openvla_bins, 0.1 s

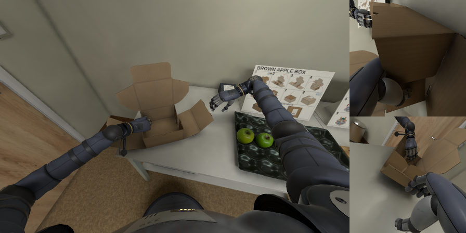R 258 -42 690, -32 66 68, -93 -7 -37, 62, tips 15 8 124, 21 85 125, 4 85 125, -13 86 121, -27 88 109. L -174 49 690, -11 -12 99, -99 13 -10, 0, tips 8 -39 123, 20 -55 126, 4 -52 125, -12 -50 121, -29 -49 110. Camera 609, 0 -64 -77

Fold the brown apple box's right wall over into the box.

128 132 132 128 128 128 164 128 128 128 128 128 128 128 128 128 128 128 128 128 128 128 128 128 128 128 128 128 0 128 128 128 128 128 128 128 128 128 128 128 128 130 129 127
